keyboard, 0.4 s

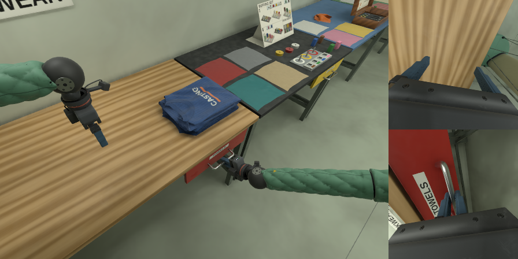R 147 806 507, -57 47 68, 30 88 -36, 12. L -319 469 406, 0 100 0, 64 0 -77, 108. Base. Head 0 48. Camera 1491, 0 75 66, 100 0 0

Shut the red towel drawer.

R> s1 z15 L> d2
